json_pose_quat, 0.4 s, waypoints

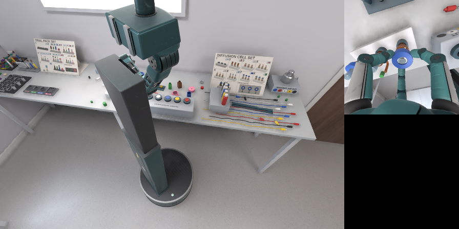R 98 508 152, 0 0 -100, -21 -98 0, 42, tips 0 -28 152, 27 15 152, -26 15 152. Base. Camera -263 -488 986, 38 49 -79, 77 -64 -3
{"arm": {"position": [0.098, 0.508, 0.152], "rotation": [0.000, 0.994, -0.106, 0.000], "gripper": 0.042, "thumb": [0.000, -0.028, 0.152], "index": [0.027, 0.015, 0.152], "middle": [-0.026, 0.015, 0.152]}, "base": [0.000, 0.000, 0.000]}

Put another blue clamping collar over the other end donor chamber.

{"arm": {"position": [0.098, 0.508, 0.141], "gripper": 0.027, "thumb": [0.000, -0.016, 0.148], "index": [0.013, 0.009, 0.147], "middle": [-0.011, 0.007, 0.146]}}
